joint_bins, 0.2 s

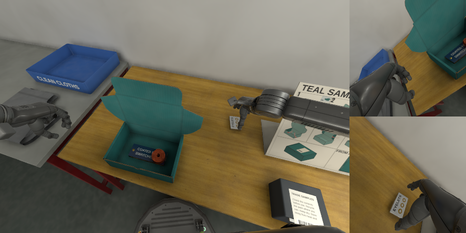R joints 77 70 -91 119 41 -65 76, 463 -321 69, 0 0 -100, 97 -24 0, 96, tips 15 -11 123, 23 104 125, 6 105 126, -10 40 66, -22 39 60. L joints 43 95 -42 127 85 -49 11, 381 344 169, 0 0 -100, -90 43 0, 26, tips 15 -26 124, 24 -67 125, 6 -67 125, -10 -40 66, -22 -39 60. Torso joints 268. Base. Head -5 49. Camera 98 -6 570, 61 -5 -79, -8 -100 1

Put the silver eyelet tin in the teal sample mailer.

118 124 125 120 117 138 132 255 128 128 128 128 128 128 128 128 128 128 128 128 128 128 128 128 128 128 128 128 128 128 68 128 128 128 128 128 128 128 128 128 128 128 128 128 128 128 128 128 128 128 128 128
